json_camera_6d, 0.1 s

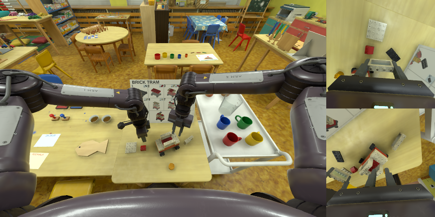R 72 127 579, -12 83 54, 93 29 -24, 25. L -113 150 632, 0 64 77, -24 -75 62, 63. Base. Head -1 50. Camera 670, 0 -64 -77
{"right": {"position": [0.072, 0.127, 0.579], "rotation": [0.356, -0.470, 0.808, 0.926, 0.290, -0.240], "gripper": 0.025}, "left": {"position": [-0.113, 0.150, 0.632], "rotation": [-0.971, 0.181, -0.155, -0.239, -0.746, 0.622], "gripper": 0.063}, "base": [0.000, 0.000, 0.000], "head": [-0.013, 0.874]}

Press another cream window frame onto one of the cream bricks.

{"right": {"position": [0.074, 0.130, 0.582], "rotation": [0.564, -0.350, 0.748, 0.797, 0.466, -0.383], "gripper": 0.024}, "left": {"position": [-0.073, 0.159, 0.605], "rotation": [-0.952, 0.233, -0.199, -0.306, -0.731, 0.610], "gripper": 0.053}, "base": [0.000, 0.000, 0.000], "head": [-0.013, 0.874]}
